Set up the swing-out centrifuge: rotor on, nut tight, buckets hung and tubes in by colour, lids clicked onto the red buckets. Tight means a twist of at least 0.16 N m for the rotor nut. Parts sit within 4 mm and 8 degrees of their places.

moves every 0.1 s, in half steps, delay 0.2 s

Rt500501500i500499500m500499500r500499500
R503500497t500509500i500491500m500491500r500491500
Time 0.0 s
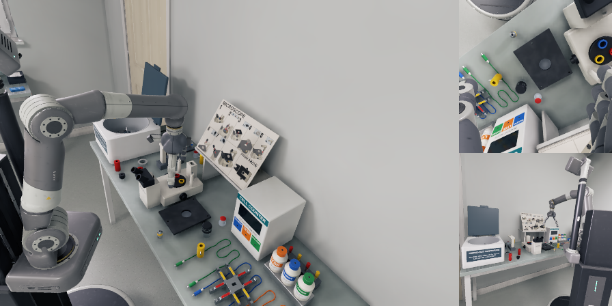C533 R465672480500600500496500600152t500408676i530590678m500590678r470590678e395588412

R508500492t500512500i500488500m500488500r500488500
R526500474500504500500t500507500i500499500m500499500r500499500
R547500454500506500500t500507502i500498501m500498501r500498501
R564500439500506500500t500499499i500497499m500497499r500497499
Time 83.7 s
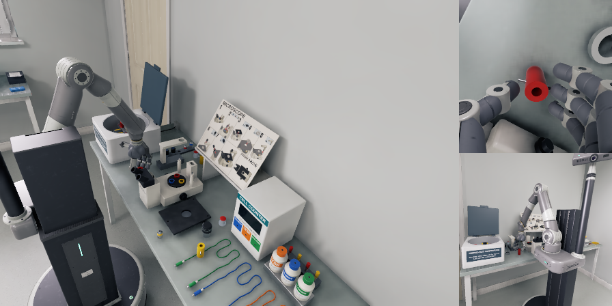C533 R404742561501600505529495595034t500470676i530527678m500527678r470527678e366594511

Rt500508498i500494499m500494499r500494499
Rt500502500i500497500m500498500r500497500
Rt500497501i500496500m500501500r500496500
Rt500501500i500501500m500499500r500501500
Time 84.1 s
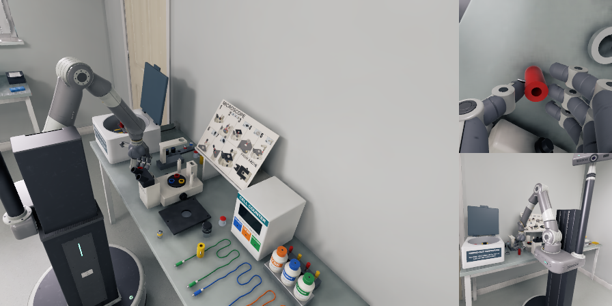C533 R404742561501600505529495595028t500475675i530524678m500526678r470524678e366594511

Rt500506498i500499499m500497499r500499499
Rt500509497i500498499m500495499r500498499
hold
Rm500494499
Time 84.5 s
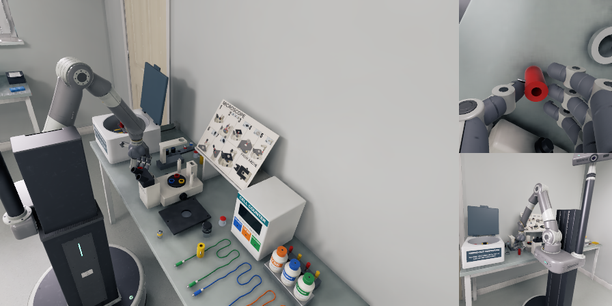C533 R404742561501600505529495595027t500476675i530523677m500526678r470523677e366594511

Rt500506499i500498500m500493498r500498500
Rm500492498
R500498500t500509498i500497500m500491498r500497500
R500490500t500516494i500494498m500487496r500494498
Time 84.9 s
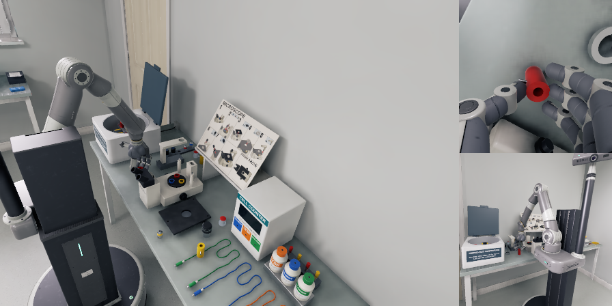C533 R404742561501600505529495595027t500477675i530521677m500527678r470521677e366594511

R499478504t500517493i500494498m500486496r500494498
R492450517500502500500t500516494i500495498m500484495r500495498
R484420533500506500500t500512496i500498500m500484496r500498500
R471400560500510500500t500510497i500500501m500487497r500500501
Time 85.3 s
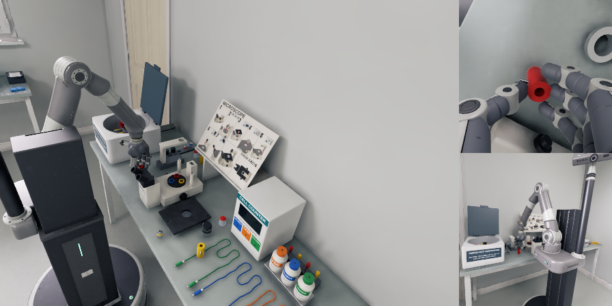C533 R403736563501600505530495595026t500479675i530515675m500528678r470515675e363592508

R461392584500514500500t500509497i500502501r500502501
R456390597498516501500t500507498i500503501m500489498r500503501
R453388600498516501500t500504499i500504501m500490498r500504501
R452390603500516500500t500503499m500491498
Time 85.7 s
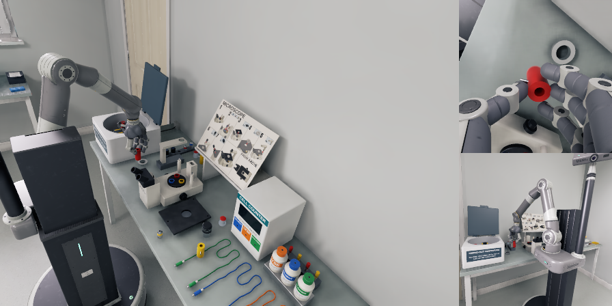C533 R396713579502600504539495592026t500478675i530516676m500528679r470516676e354589504

R452394603501516502500t500502499i500503501r500503501
R454416602501516502500t500502499i500503501m500492498r500503501
R454448602500516500500t500502499m500492498e511518555
R456504595500514500500t500504499i500501500m500491498r500501500
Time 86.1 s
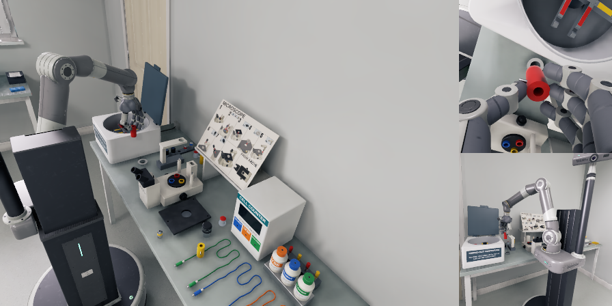C533 R384689604503600504552495586027t500476676i530520677m500527679r470520677e352591510

R463554583501512502500t500505499i500499500r500499500
R474580557502508501500t500507498
R486580531502504499500
R494556510i500499500r500499500
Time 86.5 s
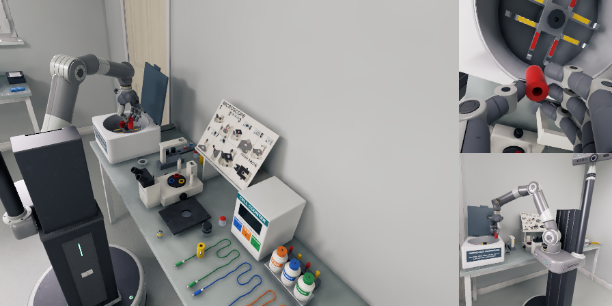C533 R377700619503600503558496581026t500476676i530520677m500526679r470519677e355597525

R501532502t500505498
R502514499t500504499m500492498
Rt500503499i500501500m500493498r500501500
hold
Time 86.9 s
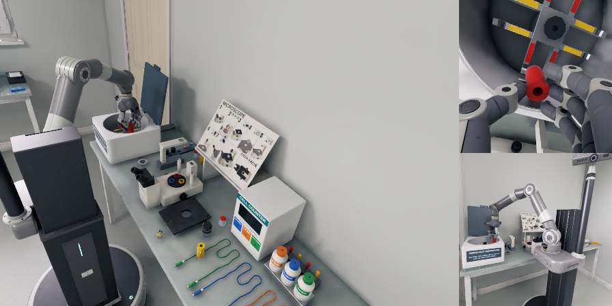C533 R376706620503600503558496581026t500477676i530519677m500526679r470519677e356599528

Rt500502499
R499500498502500499500i500501500m500494498r500501500
R500502500506500498500t500504499m500492498
R500506500507500496500t500506498i500499500r500499500
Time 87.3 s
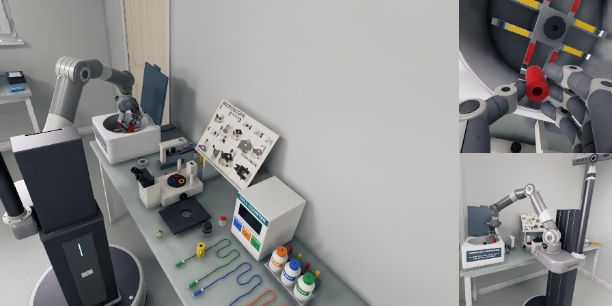C533 R376707620503600505558494581027t500475676i530520677m500526679r470520677e356599528

R499514498505500496500t500508498i500498500m500491498r500498500
R499524498
R500530500t500507498
R501534502t500505499i500501500m500492498r500501500
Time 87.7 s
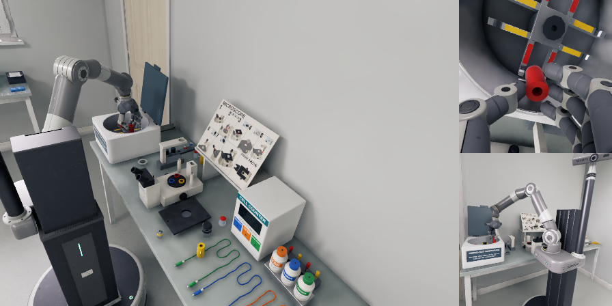C533 R376710620505600508558491581026t500477676i530519677m500526679r470519677e355598527

R500534500t500503499m500493498
R500530500t500502499i500502500r500502500
R500528500t500502499m500494498
R499524498
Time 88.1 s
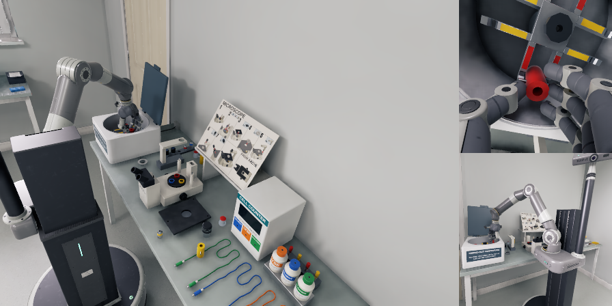C533 R377718620505600508558491581027t500476676i530520677m500526679r470520677e356600530

R500516500t500504499m500493498
R500506500t500507498i500499500m500492498r500499500
Rt500508498i500498500r500498500
hold
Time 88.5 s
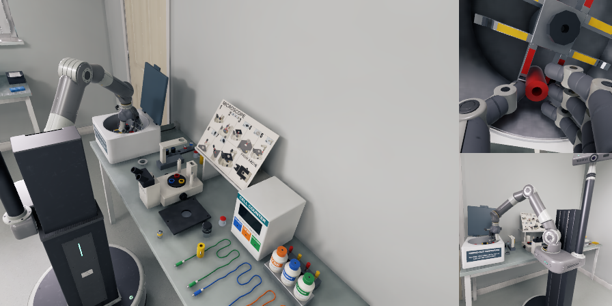C533 R376721620505600508558491581027t500476676i530520677m500526679r470520677e356601531

R500502500t500506498i500499500r500499500
Rt500504499i500501500m500493498r500501500
Rt500502499m500495498
Rt500501500i500501500m500498500r500501500
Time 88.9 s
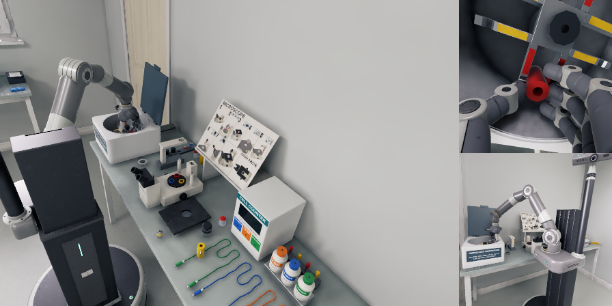C533 R376721620505600508558491581027t500477676i530519677m500526679r470519677e356601531

Rt500499500m500501500
Rt500498500i500502500m500502500r500502500
Rt500496500i500503500m500503500r500503500
Rt500495500i500505500m500503499r500505500
Rt500489500i500509500m500505499r500509500
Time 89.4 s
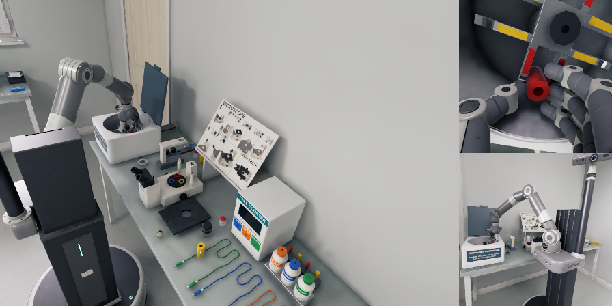C533 R376721620505600508558491581030t500476676i530521677m500529679r470520677e356601531

Rt500489500i500508500m500502499r500509500
Rt500492500i500506501r500506501
Rt500498500i500503501m500499500r500503501
R500498500t500501500
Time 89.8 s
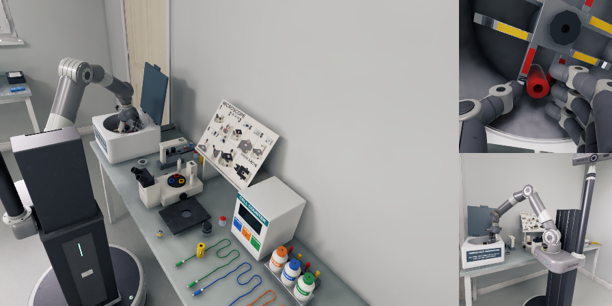C533 R376721620505600508558491581043t500466676i530529677m500532678r470529677e356601531

R500490500i500501500
R502478499t500499500i500503500m500502500r500502500
R507452496500502500500m500502500
R518430489500506500500r500502500
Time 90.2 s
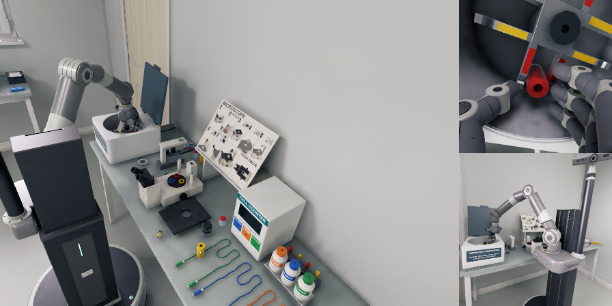C533 R376719620505600508558491581043t500466676i530531678m500532678r470531678e356601530

R543426476501512502500
R571438464501520502500
R592464458501526502500e523490471
R600486458499528504500
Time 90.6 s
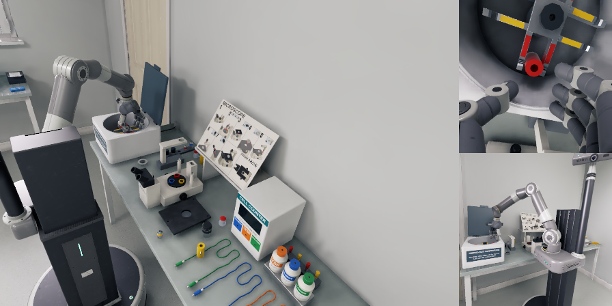C533 R383705616505600508564490577046t500464676i530533678m500534678r470533678e356596522

R605498460499528504500
R605500467501528502500
R604500471501528502500
R605500475501528502500
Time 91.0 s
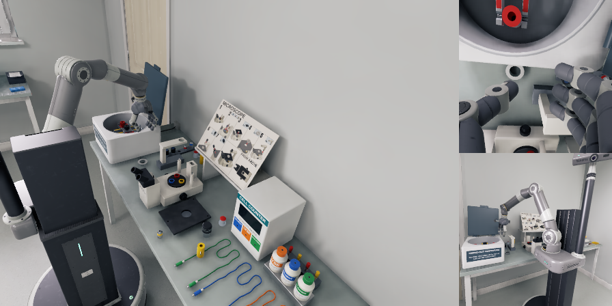C533 R408702607504600508580492559046t500464676i530534678m500534678r470533678e362597520

R607500481501528502500
R608500486502528499500
R607500491502530499500
R607500495502530501500
